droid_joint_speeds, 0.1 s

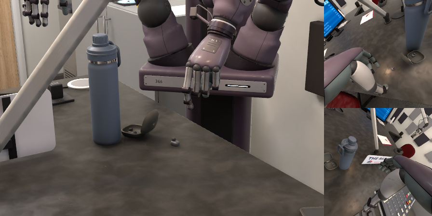R joints 2 5 8 100 -30 42 15, 601 -308 1039, 0 0 -100, 100 0 0, 114, tips 15 -24 137, 21 109 141, 4 109 141, -13 110 136, -28 111 118. L joints -3 35 16 93 -37 31 23, 688 77 876, -12 -10 -99, -95 31 8, 37, tips 15 -4 140, 15 -77 141, 7 -35 80, -9 -32 70, -22 -31 62. Torso joints 388. Camera 1846 297 1284, -91 -24 -34, -25 97 -2

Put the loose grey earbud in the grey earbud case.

[0.00, 0.00, 0.00, 0.00, 0.00, 0.00, 0.00, 0.00, 0.000, 0.000, 0.000, 0.000, 0.000, 0.000, 0.000, 0.000, 0.000, 0.000, 0.000, 0.000, 0.000, 0.000, 0.000, -0.01, 0.35, 0.05, -0.22, 0.01, -0.03, -0.12, 0.80, 0.000, -0.140, 0.002, 0.010, 0.137, -0.030, 0.000, 0.000, -0.030, 0.000, -0.010, -0.029, 0.000, -0.010, -0.019, 0.000]
